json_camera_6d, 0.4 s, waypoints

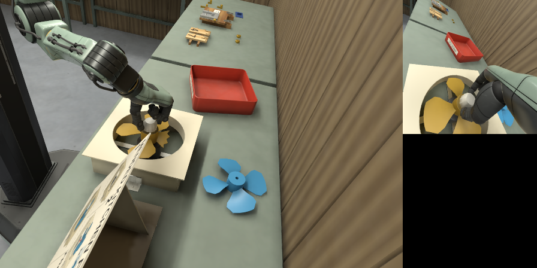R -148 -34 797, -15 72 67, 78 -33 53, 24, tips 19 26 149, 20 85 150, 8 54 76, -13 52 67. Camera 657, 15 -73 -67
{"arm": {"position": [-0.148, -0.034, 0.797], "rotation": [-0.603, -0.608, 0.516, 0.783, -0.326, 0.530], "gripper": 0.024, "thumb": [0.019, 0.026, 0.149], "index": [0.020, 0.085, 0.150], "middle": [0.008, 0.054, 0.076], "ring": [-0.013, 0.052, 0.067]}}

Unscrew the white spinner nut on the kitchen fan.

{"arm": {"position": [-0.148, -0.034, 0.798], "rotation": [-0.020, -0.677, 0.736, 0.989, 0.096, 0.116], "gripper": 0.029, "thumb": [0.019, 0.024, 0.149], "index": [0.020, 0.089, 0.150], "middle": [0.007, 0.054, 0.087], "ring": [-0.013, 0.049, 0.078]}}
